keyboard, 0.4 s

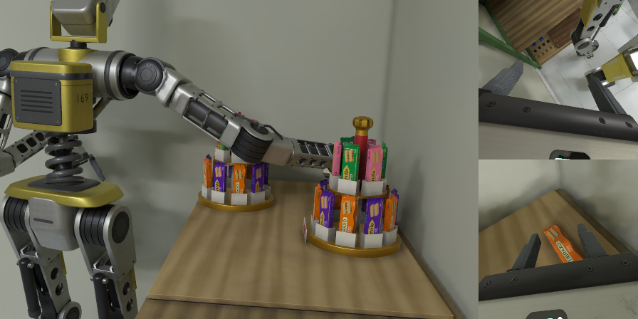R 360 373 1526, 41 50 76, 88 0 -47, 62. L -472 434 1566, 57 78 -25, -71 32 -62, 110. Base. Camera 1292, 1 20 98, 100 -4 0

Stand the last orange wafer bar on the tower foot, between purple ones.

R> f32
